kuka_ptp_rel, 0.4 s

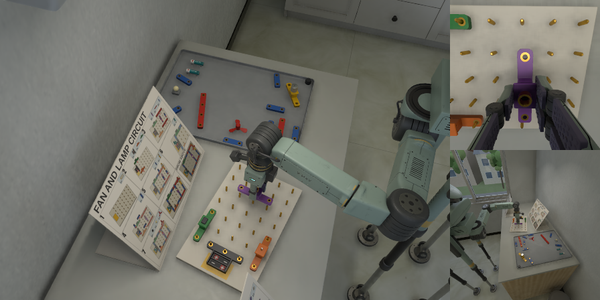R joints -88 101 81 106 76 95 -8, 622 265 85, 0 0 -100, -20 -98 0, 26. Torso joints 577. Base. Camera 554 939 1227, 14 -56 -82, -96 -28 3

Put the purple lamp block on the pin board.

PTP_REL {A1 -0.20, A2 -0.13, A3 0.18, A4 -0.05, A5 0.17, A6 -0.13, A7 0.29}
GRIP(16.6)
